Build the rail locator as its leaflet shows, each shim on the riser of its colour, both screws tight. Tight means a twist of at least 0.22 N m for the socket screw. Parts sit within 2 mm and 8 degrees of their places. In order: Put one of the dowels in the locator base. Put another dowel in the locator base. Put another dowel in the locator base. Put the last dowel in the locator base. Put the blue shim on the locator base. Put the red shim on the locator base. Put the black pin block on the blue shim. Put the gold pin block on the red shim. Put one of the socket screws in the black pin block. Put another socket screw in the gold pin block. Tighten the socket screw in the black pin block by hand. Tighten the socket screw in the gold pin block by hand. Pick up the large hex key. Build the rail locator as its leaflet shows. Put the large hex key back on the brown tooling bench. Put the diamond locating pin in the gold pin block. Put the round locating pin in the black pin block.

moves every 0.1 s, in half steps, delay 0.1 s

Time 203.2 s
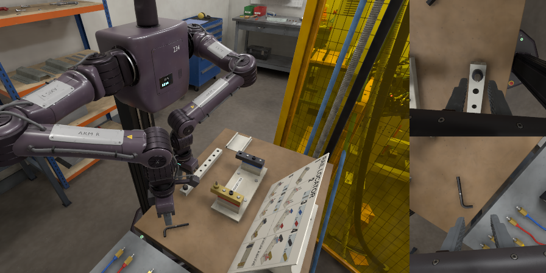C537 R471654353500600500519500402040e404561337 L480674406500600500415500553032e534572444

L499512504500502500500e498516502
L499524504e500534508
L502530502
L502532502
L500528502
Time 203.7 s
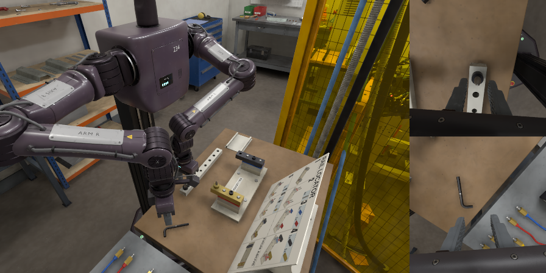C537 R471654353500600500519500402040e404561337 L480679407500600500416500554032e534577445

L497522504e497524505
L500512502
hold
hold
hold
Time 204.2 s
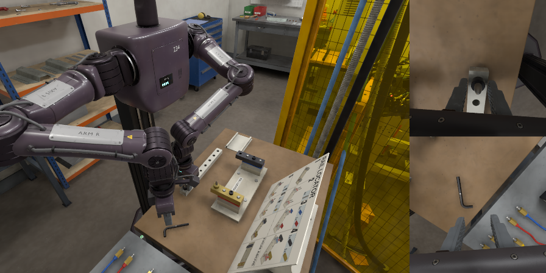C537 R471654353500600500519500402040e404561337 L480684407500600500416500554032e533581446

L499500504498500500468
hold
L499498504500500500500
L498498502
hold
hold
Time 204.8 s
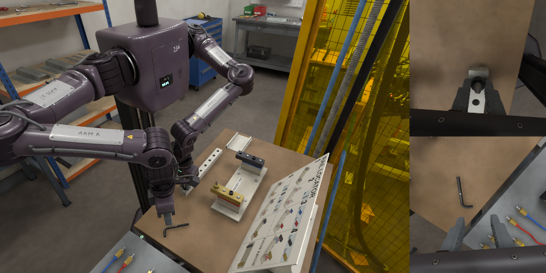C537 R471654353500600500519500402040e404561337 L480684407500600500416500554021e533581446

L500488502
L500468502
L507452507
L521444516
L545450529
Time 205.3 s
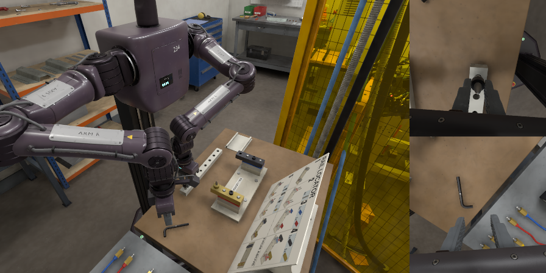C537 R471654352500600500519500402040e404561337 L481676407500600500416500554020e537577447

L569462542
L583472551
L587476554e559466571
L587476554e554464576
L583474553e547468581
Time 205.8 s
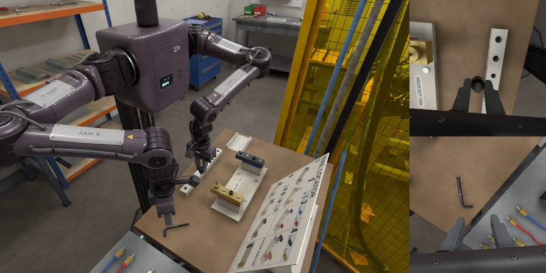C537 R472654353500600500519500402040e404561337 L500668418500600500416500554020e551570462

L583474553e540470586
L585476552e535466589
L587476552
L587476554
L583480553
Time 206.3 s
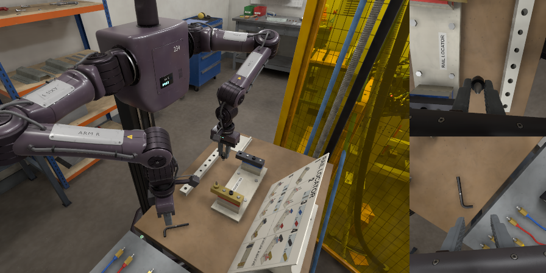C537 R471654353500600500519500402040e404561337 L524661432500600500416500554020e562561486

L578488548
L560500537
L533514521
L513518509
hold
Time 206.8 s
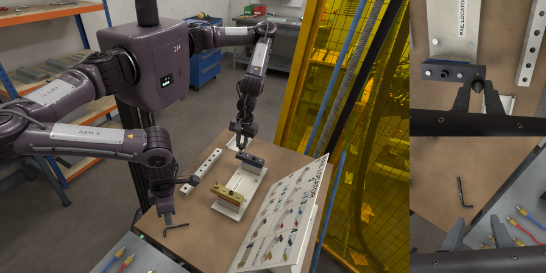C537 R471654353500600500519500402040e404561337 L542661442500600500416500554020e564559504

hold
L497498504
hold
L499502504
L497506504e500500492
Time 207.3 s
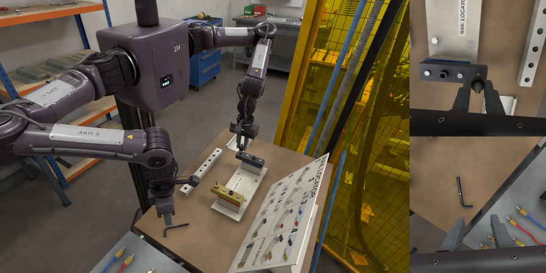C537 R471654353500600500519500402040e404561337 L542661442500600500416500554020e564559505

L497508505e500498492
L497508504
L500508502
L499508504
L499508504
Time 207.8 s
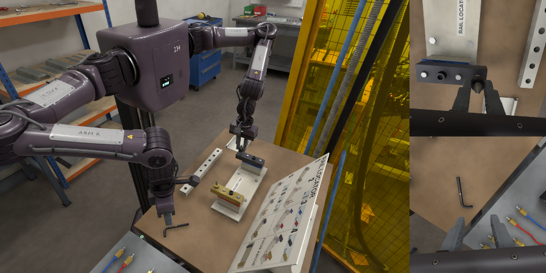C537 R471654353500600500519500402040e404561337 L542664443500600500416500554020e564559504

L499510504
L500510502
L500508502
L499508504
L499510504
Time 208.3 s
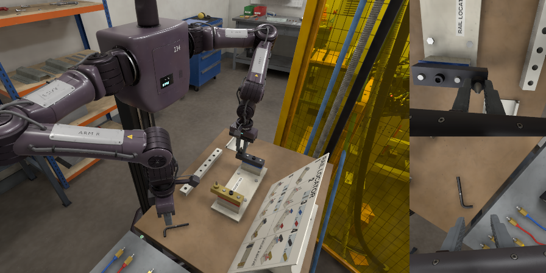C537 R471654353500600500519500402040e404561337 L542666443500600500416500554020e564561503

hold
L500502502
hold
hold
L500498502
hold
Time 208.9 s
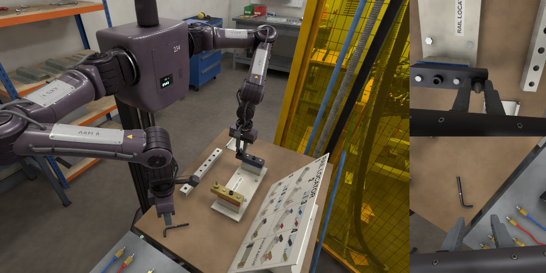C537 R471654353500600500519500402040e404561337 L542668443500600500416500554020e564561503

hold
hold
L499500504500500500514
hold
hold
hold
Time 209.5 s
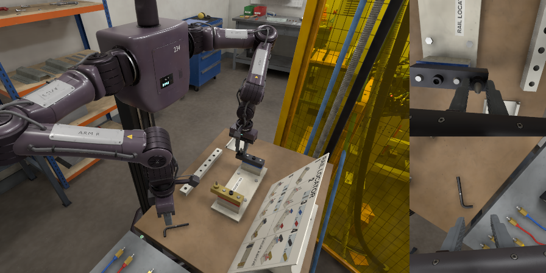C537 R471654353500600500519500402040e404561337 L542668443500600500416500554033e564562503

hold
hold
L498498502
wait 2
L500486502
L500468502
L497452504
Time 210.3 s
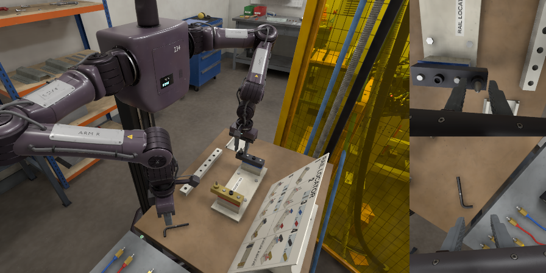C537 R471654353500600500519500402040e404561337 L542664443500600500416500554034e564560504

L495440503
L476438499
L448438494
L433444491e497466465
L433450491e493452456
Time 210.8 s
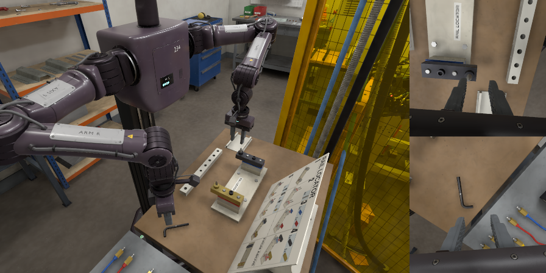C537 R471654353500600500519500402040e404561337 L534650442500600500416500554034e564554504

L444462493e493458464
L462474496e495476475
L480486500
L493496503
hold
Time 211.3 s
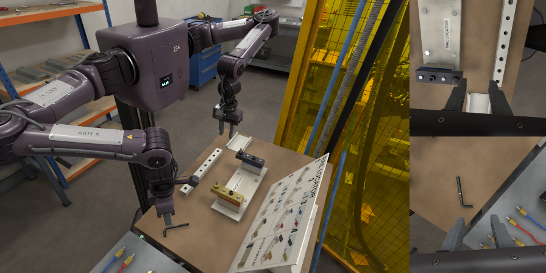C537 R471654353500600500519500402040e404561337 L523642440500600500416500554034e562546496

hold
hold
hold
hold
L498500502
hold
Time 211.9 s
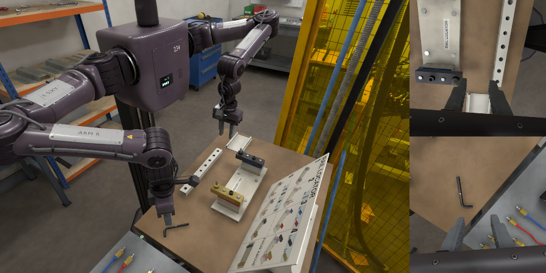C537 R471654353500600500519500402040e404561337 L523642440500600500416500554034e562546495

hold
L500498502
hold
hold
hold
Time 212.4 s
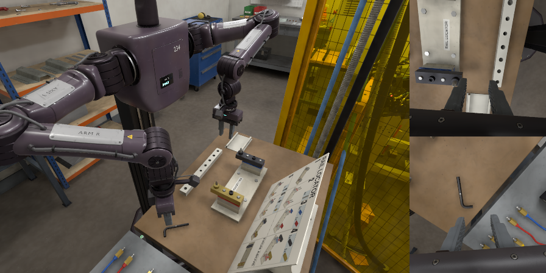C537 R471654353500600500519500402040e404561337 L523642439500600500416500554034e562546495

hold
hold
hold
hold
hold
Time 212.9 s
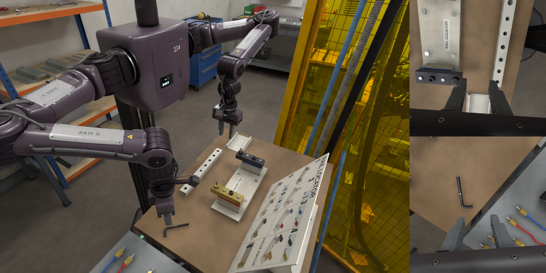C537 R471654353500600500519500402040e404561337 L523642439500600500416500554034e562546495

done
